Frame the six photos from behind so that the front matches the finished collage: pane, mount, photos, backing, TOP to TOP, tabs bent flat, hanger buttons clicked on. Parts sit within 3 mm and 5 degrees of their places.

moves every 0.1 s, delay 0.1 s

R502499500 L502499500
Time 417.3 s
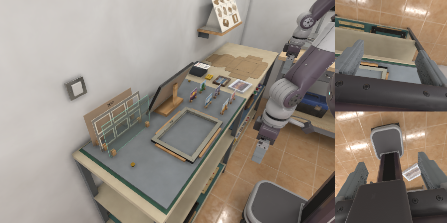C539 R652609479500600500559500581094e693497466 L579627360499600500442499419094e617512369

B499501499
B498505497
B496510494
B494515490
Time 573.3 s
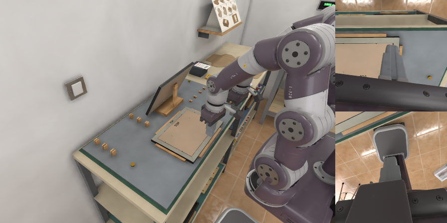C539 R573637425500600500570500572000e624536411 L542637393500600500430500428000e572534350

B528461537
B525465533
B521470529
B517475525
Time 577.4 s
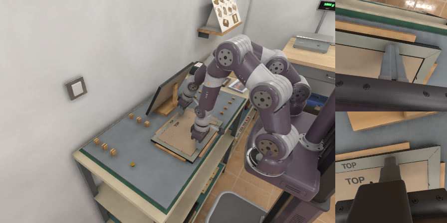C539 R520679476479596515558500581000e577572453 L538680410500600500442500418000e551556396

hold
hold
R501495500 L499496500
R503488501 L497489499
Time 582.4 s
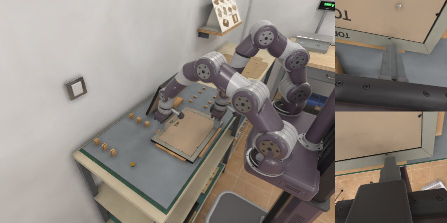C539 R566678443500600501558499581000e591555440 L491677443484598511442500418000e537571403

R494508503 L508508496
R490504507 L511504492
R492503506 L509503493
R496505503 L507506495499500500500
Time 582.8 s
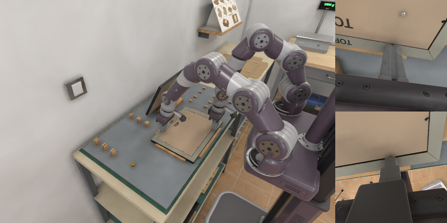C539 R563680445501600500558500581000e588558441 L494679442483598513442500418000e538571403

R499504501 L504505498
hold
L502504499
hold
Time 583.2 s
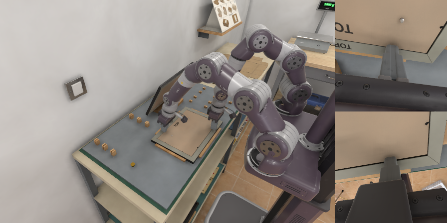C539 R563681445500600500558500581000e587559442 L495680441482598512442500418000e538571403

R500502500 L501503499
R500496500 L501497499
R500488501 L501489498
R505476504500502500500 L497478495500498500500
R511467509500504500500 L494473487500496500500
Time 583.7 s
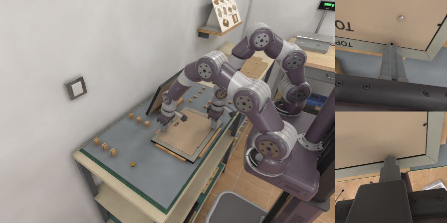C539 R563677446500600500559500581000e589557441 L495677441483598512443500418000e539570403

R519466518500505500500 L485476475500493499500
R526468527500506500500 L476483464499491498500
R530471533500507500500 L470489458499490498500
R532474535500506499500 L468492456499490499500
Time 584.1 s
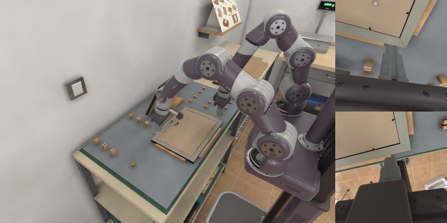C539 R572663455499600500565501576000e603546445 L487668428484598509452500412000e537564395

R533476535501506499500 L469494455499491499500
R533477536501506499500 L469495454499492499500
R534478536501506499500 L469497454499492499500
R534479536501506499500 L469499455499492499500
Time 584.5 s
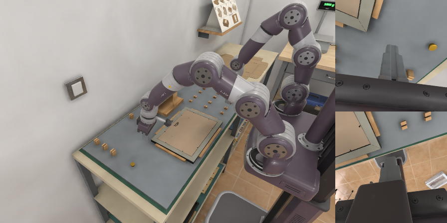C539 R587652472499600499572501569000e622538449 L471666406485599506465501406000e529565382

R533482535501505499500 L470500457499493499500
R530485532501505498500 L473501460499493499500
R522490524501505498500 L480503470499494500500
R514495515501503499500 L488504482499495500500
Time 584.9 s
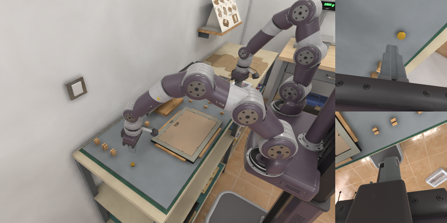C539 R598645484499600500577501564000e629536450 L460666391487599504474501403000e523569375

R508499508 L495502492
R504500503500501499500
hold
L501499500
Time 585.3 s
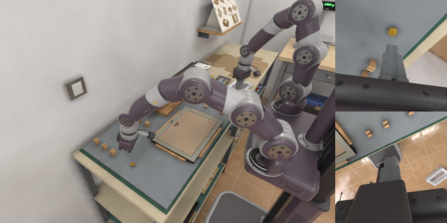C539 R601645487500600499578500562000e630536451 L458667388487599503478500403000e521571373

R501499500 L501500500500500500534
L503507499
L505515499
L506522498
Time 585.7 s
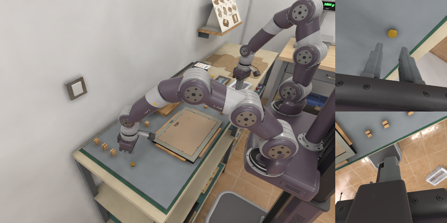C539 R601645487500600500578500562000e630536451 L458670388487599503478500403034e521571373

L507525498499500501500
L504522499
L502518500
L500514500
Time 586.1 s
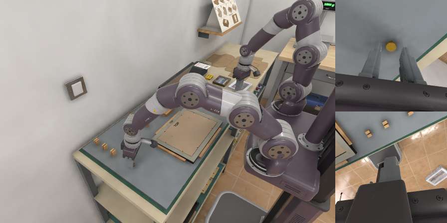C539 R601645487500600500578500562000e630536451 L460680387486599502478499403034e519576374

L499510500
L500505500
hold
hold
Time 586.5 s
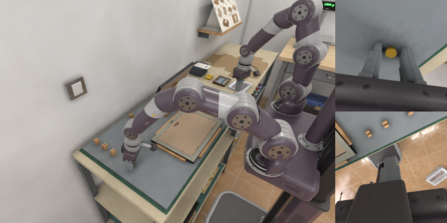C539 R601645487500600500578500562000e630536451 L459684388486599503478499403034e517580374

L501499500500500500466
hold
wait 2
L501498500
L501492500
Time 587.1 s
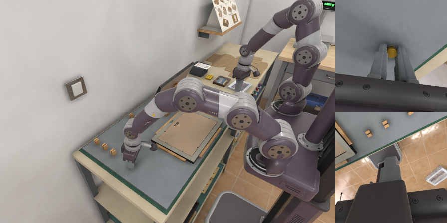C539 R601645487500600500578500562000e630536451 L459684388486599502478499403018e517580374

L502484501
L508475506500503500500
L515471513500507500500
L525475524500510499500
